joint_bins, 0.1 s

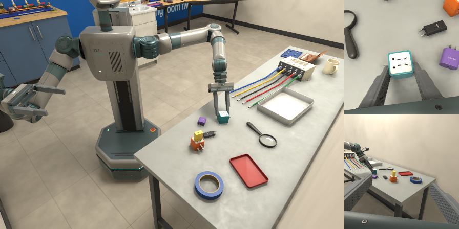R joints 42 26 -5 108 -74 78 -29, 591 -109 263, 11 99 -7, 99 -11 -5, 128. L joints 79 116 -90 124 77 -44 -160, 396 646 40, 59 7 -81, 12 -99 1, 50. Torso joints 570. Camera 1270 362 746, -77 1 -63, 1 100 0

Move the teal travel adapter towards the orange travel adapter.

128 128 128 128 128 128 128 255 128 129 133 129 132 124 127 78 128
